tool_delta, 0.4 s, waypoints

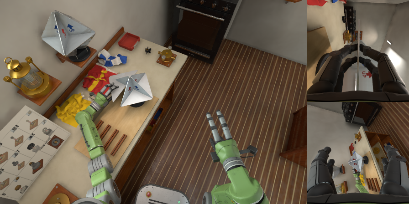R 213 646 209, -8 44 90, 24 88 -41, 126, tips 18 -74 147, 18 74 147, -18 74 147, -18 -74 147. L -271 887 559, 61 -1 79, -1 -100 0, 0, tips 19 7 146, 18 -5 146, -18 -5 146, -18 7 146. Base. Camera 1028, -3 89 45, 100 4 0

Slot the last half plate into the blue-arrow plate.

R500500500500500500500 L464500505500500500500t500471480i500543465m500542466r500459468 B500500500
